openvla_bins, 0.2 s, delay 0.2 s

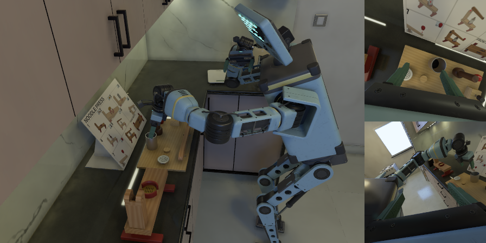R 264 -252 1427, -32 73 -60, -91 -5 42, 110. L -138 39 1370, -29 78 56, 5 -57 82, 78. Base. Camera 931, -3 -84 -55

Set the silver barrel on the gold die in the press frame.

128 128 128 128 128 128 255 126 131 145 127 134 135 182 128 128 128
